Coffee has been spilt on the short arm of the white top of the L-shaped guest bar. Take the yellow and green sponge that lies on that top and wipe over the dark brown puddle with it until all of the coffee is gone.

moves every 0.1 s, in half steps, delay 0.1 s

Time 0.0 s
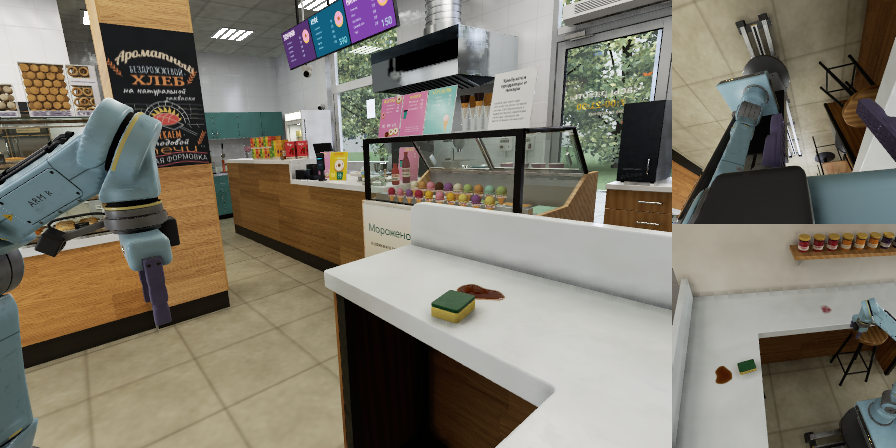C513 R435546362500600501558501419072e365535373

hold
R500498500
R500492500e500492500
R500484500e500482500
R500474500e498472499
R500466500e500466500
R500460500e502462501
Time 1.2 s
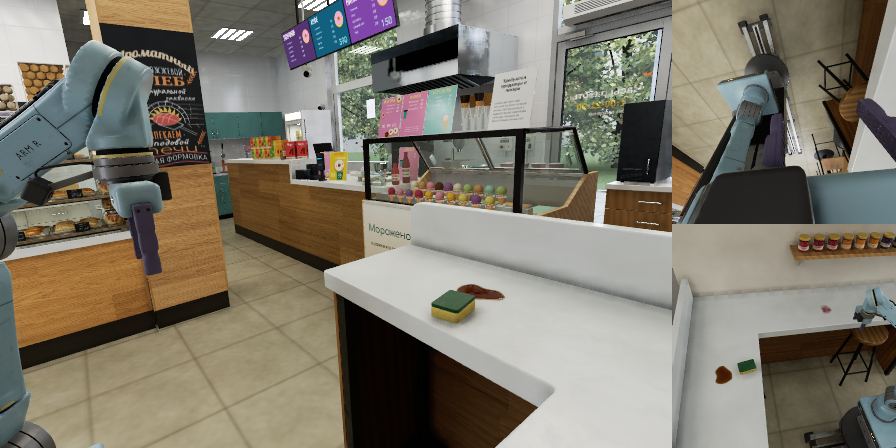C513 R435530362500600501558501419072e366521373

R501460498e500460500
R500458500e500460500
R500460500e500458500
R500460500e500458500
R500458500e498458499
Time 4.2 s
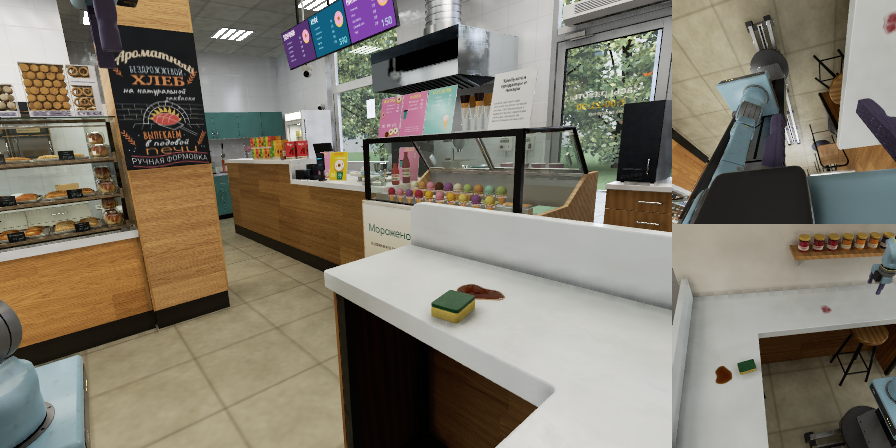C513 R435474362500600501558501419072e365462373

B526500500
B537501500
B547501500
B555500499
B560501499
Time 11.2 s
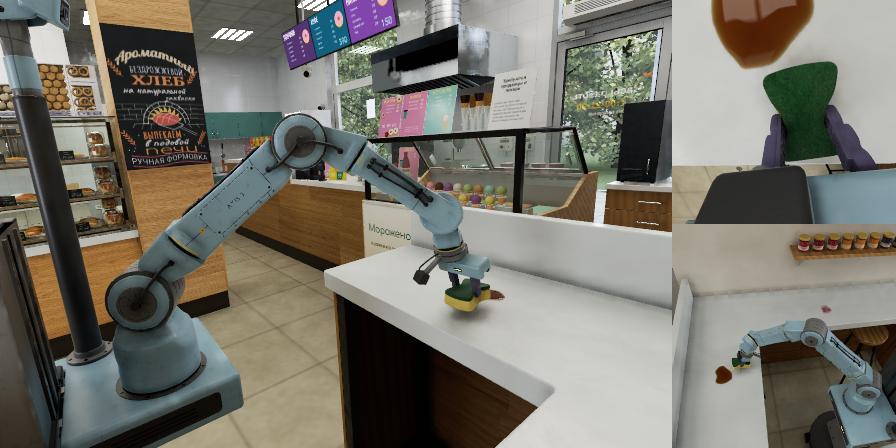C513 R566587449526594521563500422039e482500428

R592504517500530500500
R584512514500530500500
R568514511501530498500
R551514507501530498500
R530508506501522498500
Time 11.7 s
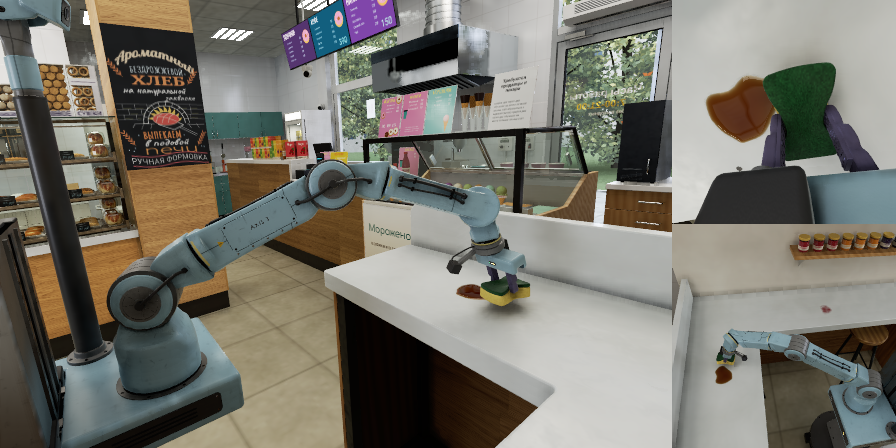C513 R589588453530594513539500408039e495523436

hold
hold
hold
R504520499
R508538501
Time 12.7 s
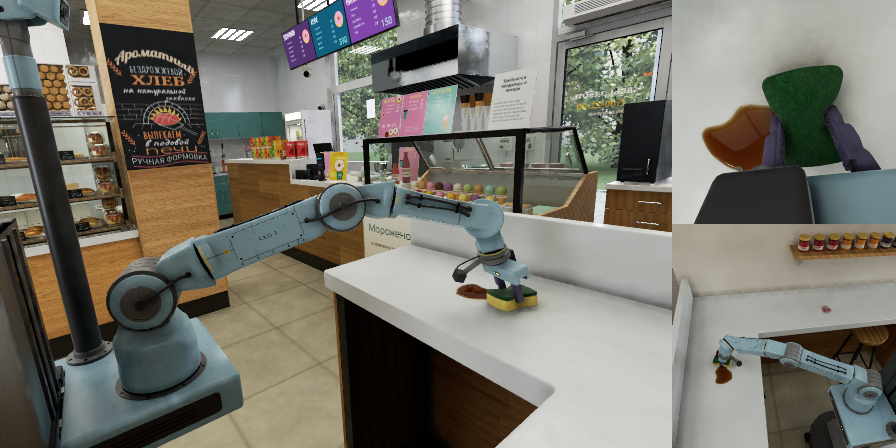C513 R593595457532594510530500405040e498533440

R478508571
R478508571
R476506570
R476508570
R476506570
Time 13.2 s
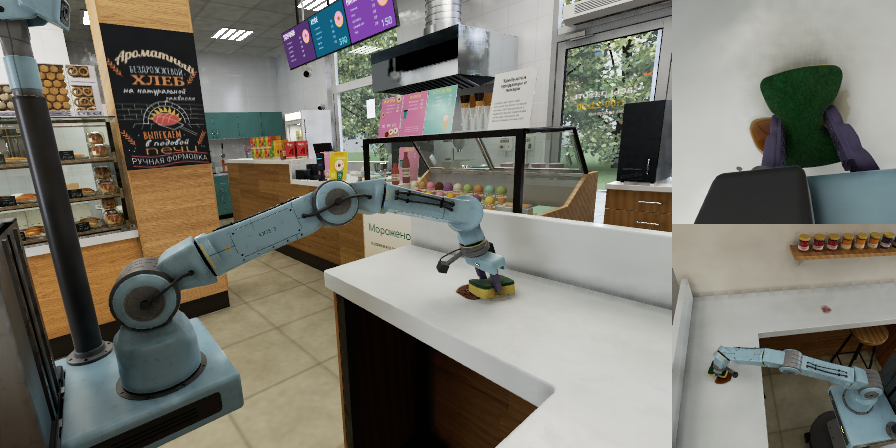C513 R588595474532594509530499405040e494533450

R473506567
R470508557
R455506539
R443506519
R439506494
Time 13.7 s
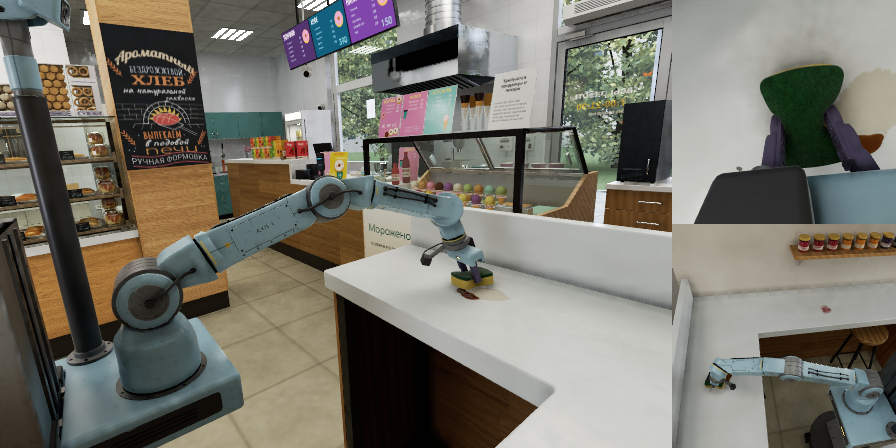C513 R581595488532594509530499405040e489529458

R447506469502500501500
R468506451
R490506442501500503500
R509508436
R517506432
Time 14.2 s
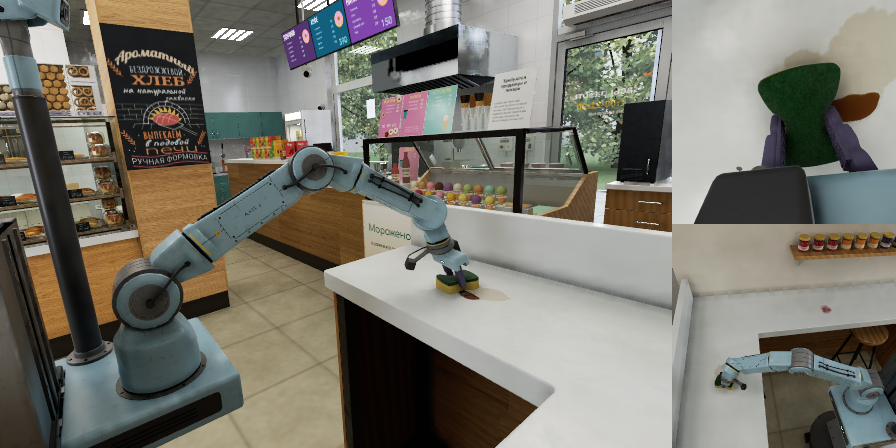C513 R570595481533594510531500405039e482514455

R521506431
R522506429
R521506431
R521506431
R521506431
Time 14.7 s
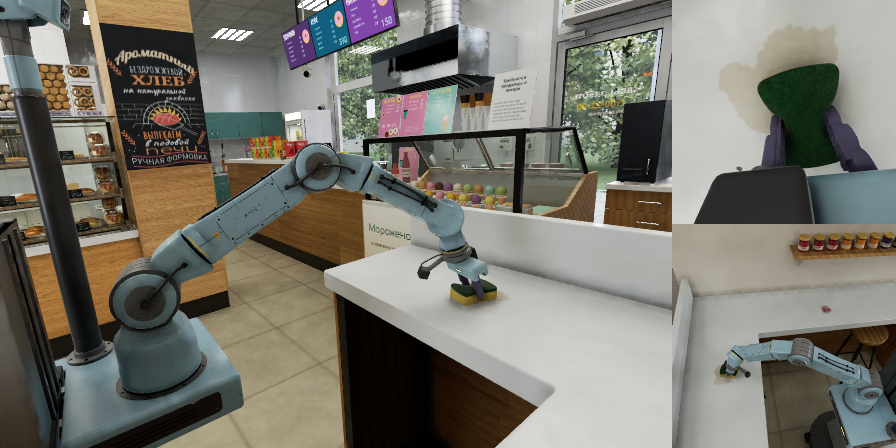C513 R576595463532594511531500405039e486513445

R521506431
R521504431
R520500431
R520492431
R520484435
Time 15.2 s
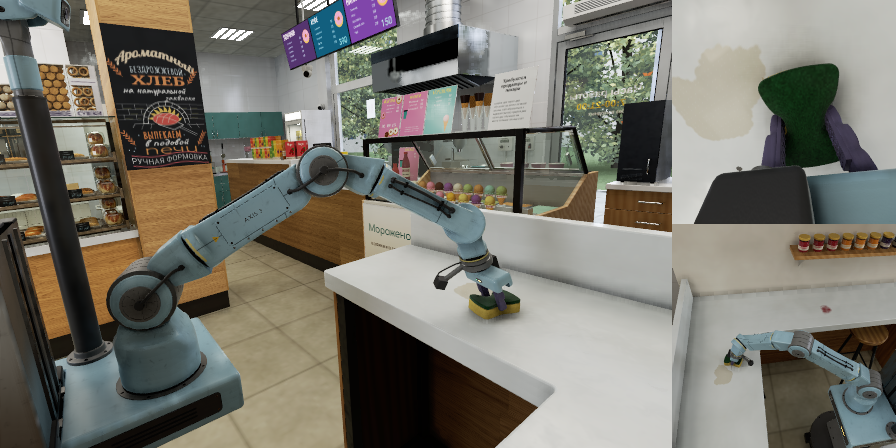C513 R581595446532594511531500405039e490514434

R519480445
R514480458
R507488475
hold
hold
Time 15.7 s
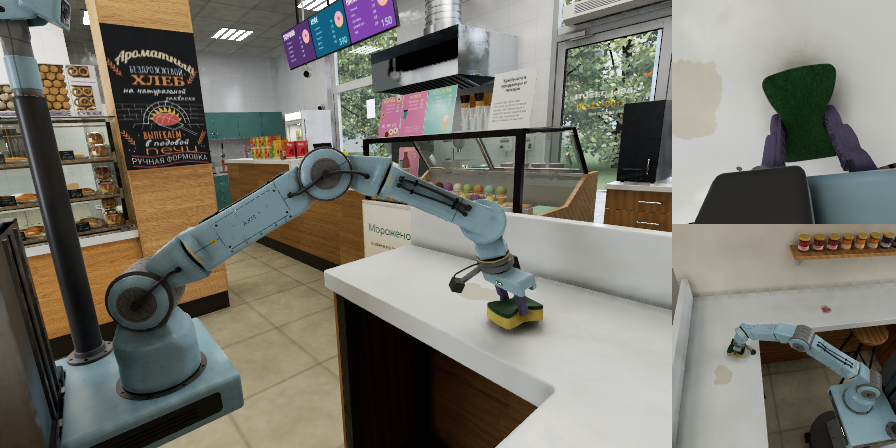C513 R585591433532594511531500405039e492514426

hold
R478492509500488500500e487478506
R452486522499474502500e472454501
R429482535498468499500
R419488540498468499500
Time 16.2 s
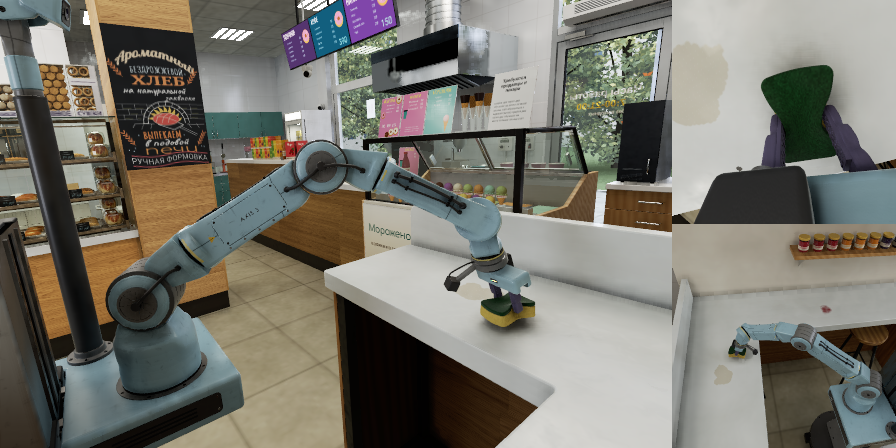C513 R580589435530594513539500408039e489509426

R414494540500468500500
R422502537499468502500
R437514529499468502500
R452522524499470502500
R470528513500478500500
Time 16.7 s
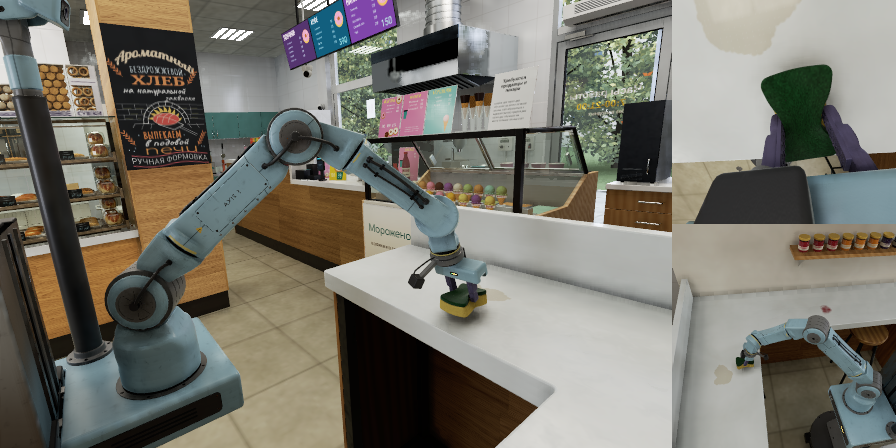C513 R560589445526594521565499424039e479495424

R485526506500488500500
R495516502
hold
hold
hold
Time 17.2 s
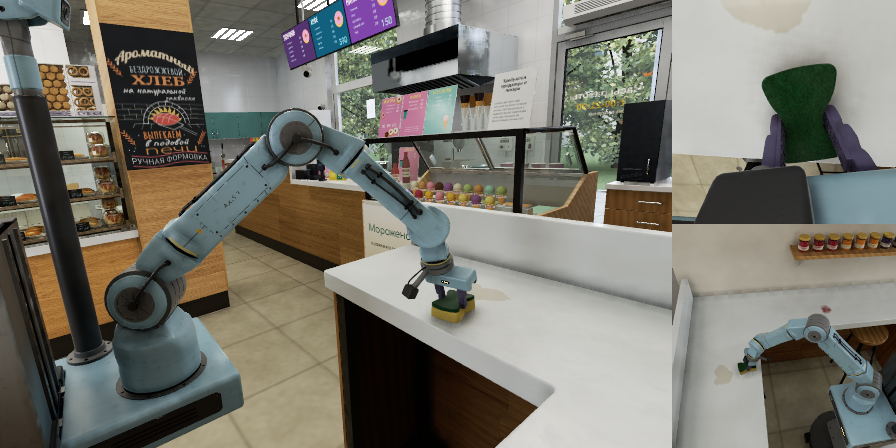C513 R555593447523594524573499431039e480496422

R496502505500500500507
R491502508500500500517
R488502511
R490500509502500501514
R490500509
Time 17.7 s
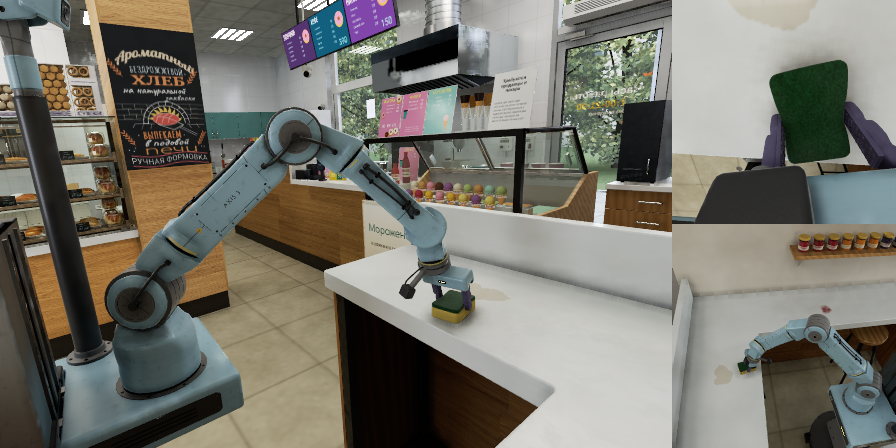C513 R554594448523594523573499431057e479495423

R494500506500500500509
R496500505
R497498501
R498484499
R497466497
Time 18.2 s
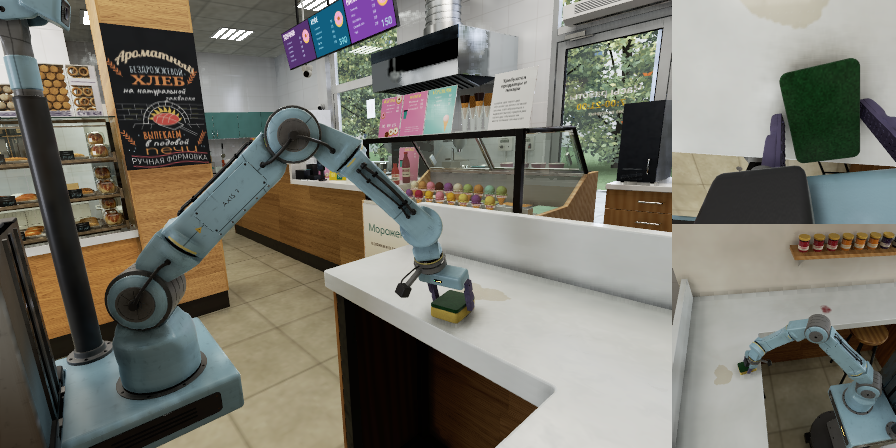C513 R552593450523594524573500431072e478494423

R490448492
R480434485
R465426473
R455426465
R448430461
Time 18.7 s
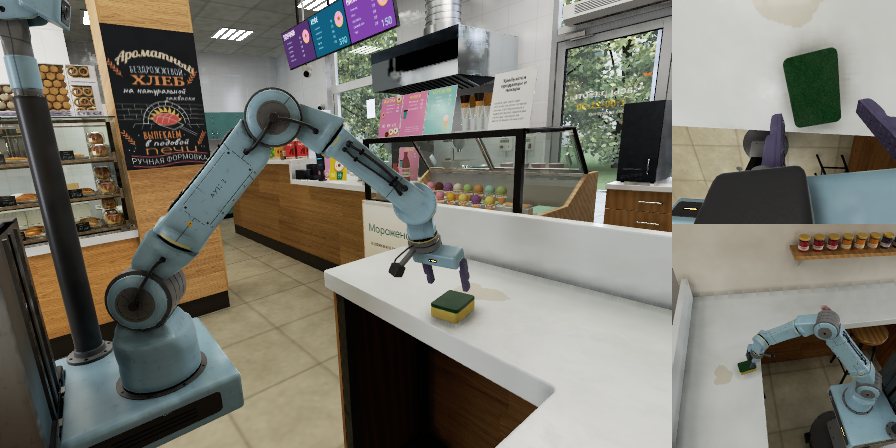C513 R548579447523594524573499431072e469485421

R444440460
R447452463
R454462467
R463472472
R474482478
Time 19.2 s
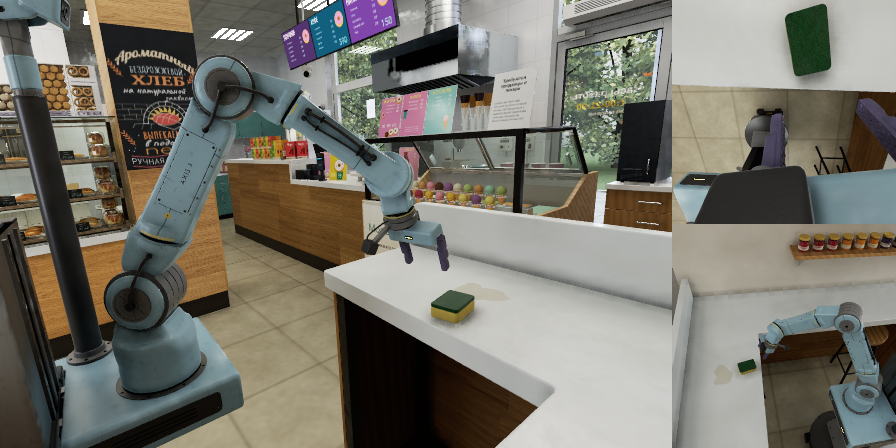C513 R534564437523594524573499431072e452474415

R487490489
hold
hold
R500502500
hold
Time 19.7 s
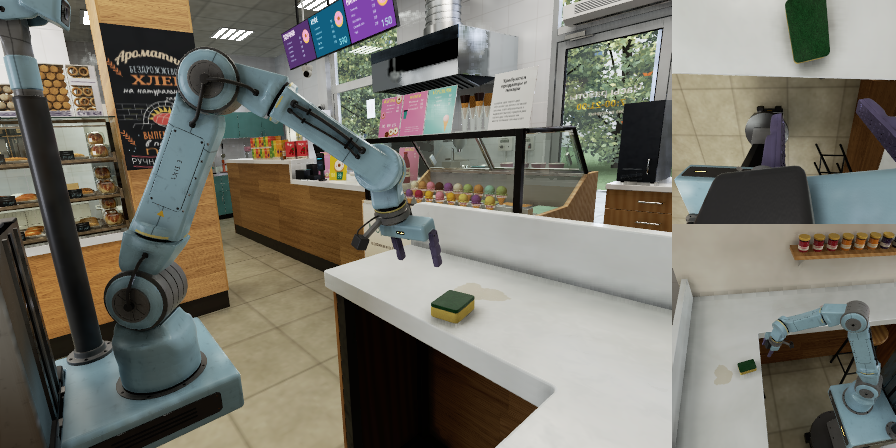C513 R530561434523594524573500432072e448471414

hold
hold
hold
hold
hold
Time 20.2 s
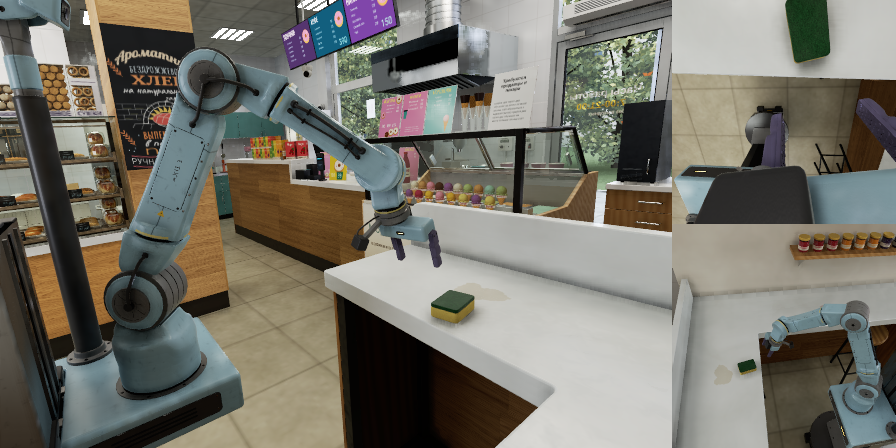C513 R530561434523594524573500432072e448471414

hold
hold
hold
hold
hold
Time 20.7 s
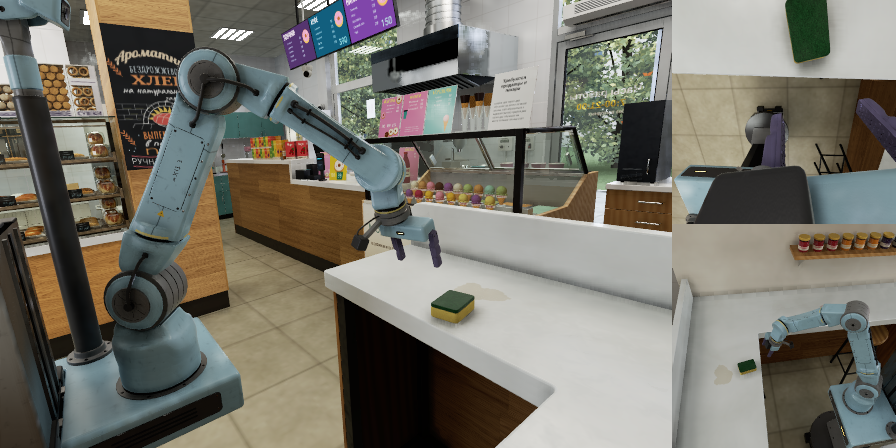C513 R530561434523594524573500432072e448471414

hold
hold
hold
hold
hold
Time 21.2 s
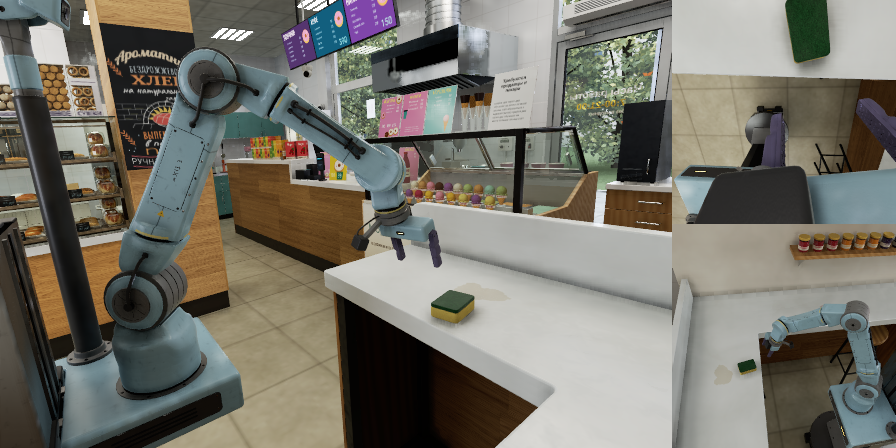C513 R530561434523594524573500432072e448471414

done
